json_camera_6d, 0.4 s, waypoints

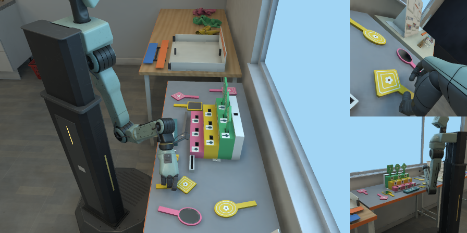R -12 298 1172, 1 80 59, 7 59 -80, 20, tips 22 29 129, 23 84 131, 8 52 89, -13 48 79. Base. Camera 994, -1 -78 -63
{"arm": {"position": [-0.012, 0.298, 1.172], "rotation": [0.998, -0.052, 0.048, 0.069, 0.593, -0.802], "gripper": 0.020, "thumb": [0.022, 0.029, 0.129], "index": [0.023, 0.084, 0.131], "middle": [0.008, 0.052, 0.089], "ring": [-0.013, 0.048, 0.079]}, "base": [0.000, 0.000, 0.000]}

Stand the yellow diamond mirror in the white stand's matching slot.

{"arm": {"position": [-0.012, 0.323, 1.193], "rotation": [0.998, -0.052, 0.046, 0.068, 0.591, -0.804], "gripper": 0.020, "thumb": [0.022, 0.029, 0.129], "index": [0.023, 0.084, 0.130], "middle": [0.008, 0.053, 0.089], "ring": [-0.013, 0.048, 0.080]}, "base": [0.000, 0.000, 0.000]}
